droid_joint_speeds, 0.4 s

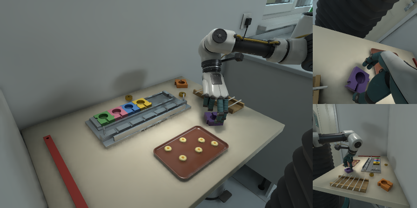R joints -2 43 103 80 -102 -94, 297 -340 36, 0 0 -100, -33 94 0, 70, tips 15 4 124, 24 89 126, 6 89 126, -10 40 66, -22 39 60. Torso joints 426. Base. Camera 370 268 425, 18 -83 -53, -97 -23 2

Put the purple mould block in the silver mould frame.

[0.01, -0.06, -0.06, -0.07, -0.01, -0.06, 0.42, 0.000, 0.009, 0.000, 0.000, -0.007, 0.000, 0.000, -0.012, 0.000, 0.000, 0.000, 0.000, 0.000, 0.000, 0.000, 0.000, 0.000, 0.000, 0.000]
